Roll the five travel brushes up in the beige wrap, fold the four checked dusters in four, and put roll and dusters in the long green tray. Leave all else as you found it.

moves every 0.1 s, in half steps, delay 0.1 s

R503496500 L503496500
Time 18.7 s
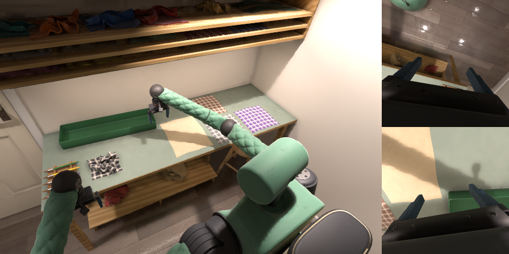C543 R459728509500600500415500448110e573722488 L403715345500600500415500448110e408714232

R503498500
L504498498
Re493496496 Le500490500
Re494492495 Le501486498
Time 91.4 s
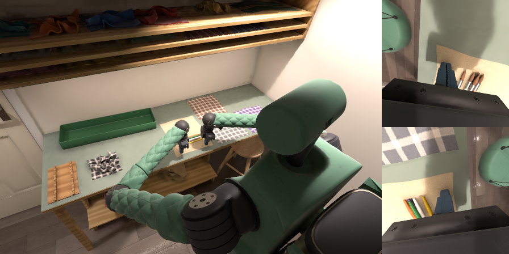C543 R538762489500600499544500410000e664702480 L497762469500600500456500590001e430721363

R498490499 L498486499
R500492500501500498519 L498490499
R499494502
R497496500500500500538 L500496497
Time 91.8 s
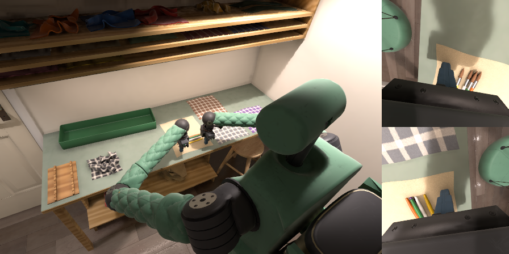C543 R538760489500600500544500410000e664702480 L497760470500600500456500590000e430720364

R497498500
hold
hold
hold
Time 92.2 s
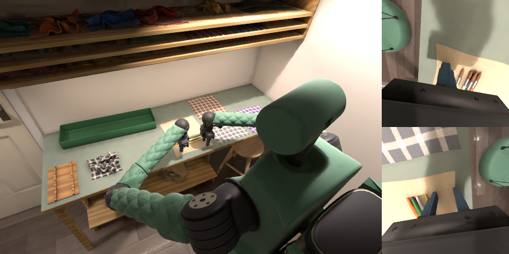C543 R538760490500600500544500410038e663702480 L497760470500600500456500590000e430720364

R499496502 L497498500500500500519
R497496503 L496498505500500500538
R497496503 L496498507
R497498503 L495496506
L497498503
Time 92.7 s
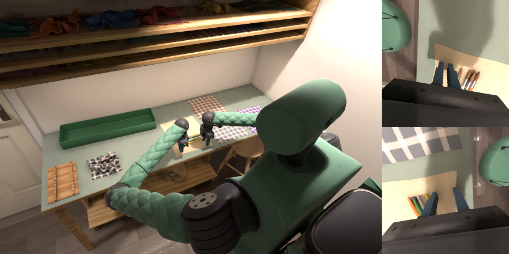C543 R537760490500600500544500410038e663702480 L496760471500600500456500590021e431720365

L497502500
R498500499 L498506499
R498504499 L500508497
R500506497 L500508497
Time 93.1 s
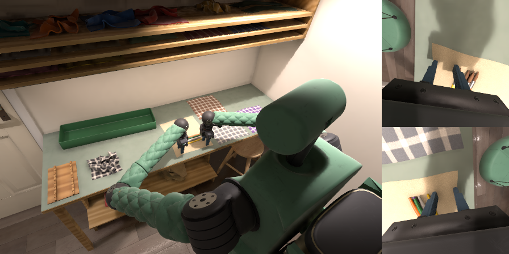C543 R537761491500600500544500410038e663702480 L496761472500600500456500590038e431720365

R500508497 L500508497
L500504497
L500502497
hold
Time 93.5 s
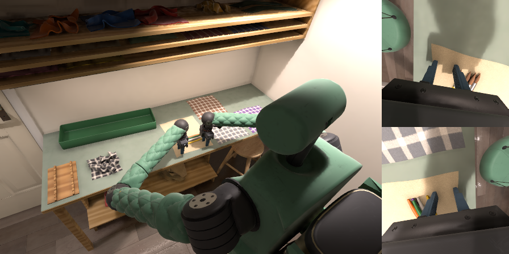C543 R537762491500600500544500410038e663702480 L496762472500600500456500590038e431720365

hold
R498498499500500500496 L498502499500498500496
R498498499500500500492 L498502499500498500492
R497498500 L499502502
R496498502500500500493 L499502502501500498495
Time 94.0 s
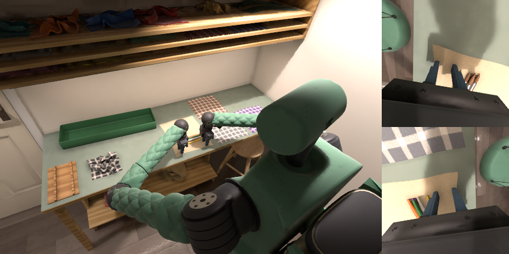C543 R537762491500600500544500410030e663702480 L496762472500600500456500590030e431720365

R497498503 L497502500
R499498502500500500496 L496502502500500500496
R499498502 L497502503
R497498503502500501496 L497502503502500501495
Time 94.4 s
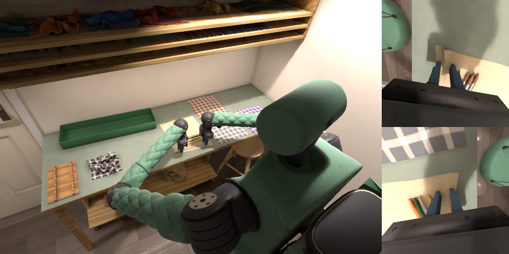C543 R537762492500600499544499410021e662702480 L496762473500600499456501590022e431720365

R497498503
R499498502501500498495 L496502502502500501496
R497498503 L497502503
R497498503500500500497 L497502503501500498496
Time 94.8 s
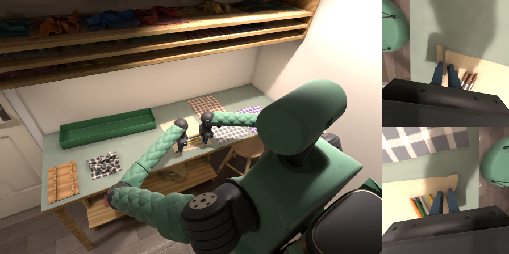C543 R536762493500600500544500410013e662702480 L495762473500600500456500590013e431720365

R499498502 L497502503
R499498502500500500497 L497502503500500500497
R497498503
R497498500502500501495 L497502500502500501495
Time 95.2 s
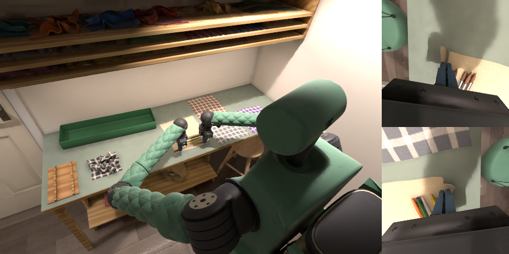C543 R536762494500600499544499410003e661702481 L495762474500600499456501590002e432720366

R497498500e490498505 L496502502
hold
hold
hold
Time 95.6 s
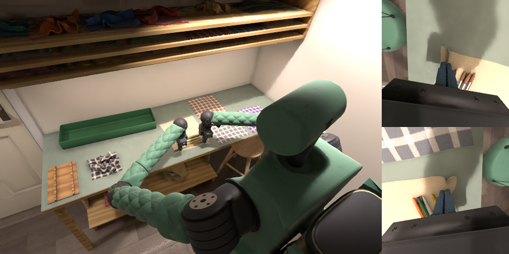C543 R536762494500600500544500410002e661702481 L495762475500600500456500590002e432720366

R499486502 L499490502
R497474503 L497478503
R496468505498500499500 L497470503498500499500
R495470506497500497500 L496470505497500497500
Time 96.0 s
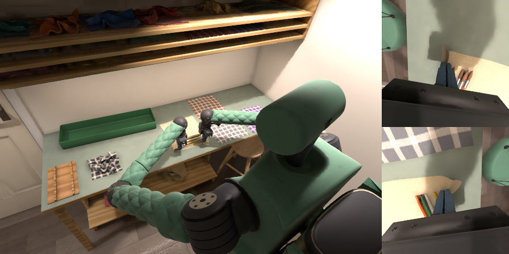C543 R535759495500600500544500410002e661701482 L494760476500600500456500590002e431719367

R494474510494500495500 L494474510494500498500
R491480516491500495500 L491480516491500495500
R489484519490500497500 L489484519490500494500
R487488521490500494500 L486486522490500494500
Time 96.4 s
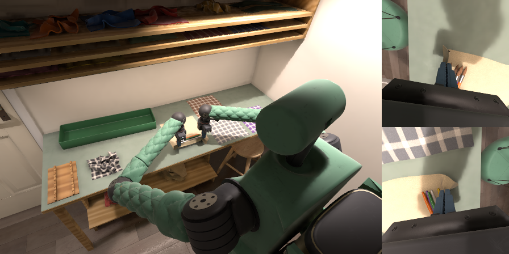C543 R534755498503600494544493411002e658699484 L493755479503600494456507590002e432717371

R486490522490500494500 L486490522490500494500e504466538
R486490522490500494500 L487492521488500495500e496450544
R487492521490500494500 L487490521488500495500e500456543
R491494516490500494500 L490492518490500494500e508472536
